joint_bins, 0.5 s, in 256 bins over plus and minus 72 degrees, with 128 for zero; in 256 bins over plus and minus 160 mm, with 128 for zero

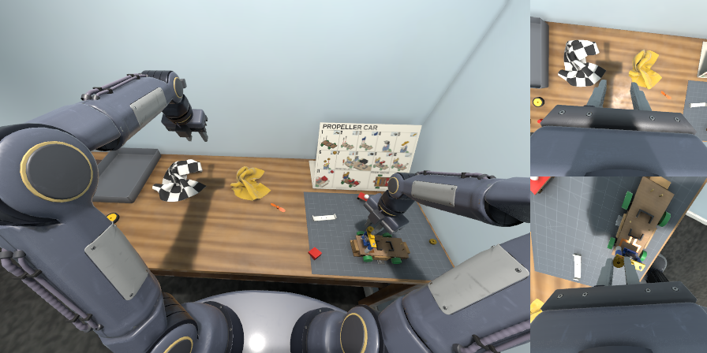R joints 17 16 -2 114 -26 46 63, 377 -341 121, 0 0 -100, -90 -44 0, 20. L joints -30 21 -34 80 -8 57 -1, 569 253 331, 41 0 -91, 0 -100 0, 43. Torso joints 498. Base. Camera 51 3 728, 67 3 -75, 5 -100 0

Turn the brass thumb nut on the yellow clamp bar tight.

116 128 113 128 134 126 228 25 128 128 128 128 128 128 128 101 128 128 128 128
